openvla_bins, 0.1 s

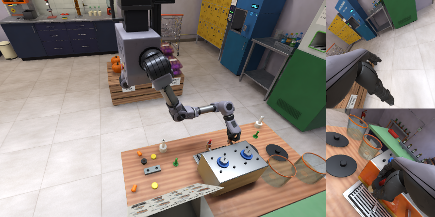R 462 189 1103, -3 76 64, 57 54 -62, 32, tips 15 22 124, 22 69 126, 5 70 125, -12 42 56, -28 39 52. L 51 -268 1487, -3 76 64, -65 48 -60, 96, tips 15 12 123, 26 -105 124, 5 -106 125, -16 -106 122, -40 -102 103. Base. Camera 1038, 3 -77 -64

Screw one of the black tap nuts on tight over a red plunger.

128 128 128 127 159 153 46 128 128 128 128 128 128 128 128 128 128 128 128 128 128 128 128 128 128 128 128 128 255 128 128 128 128 128 128 128 128 128 128 128 128 128 128 128 128 128 128
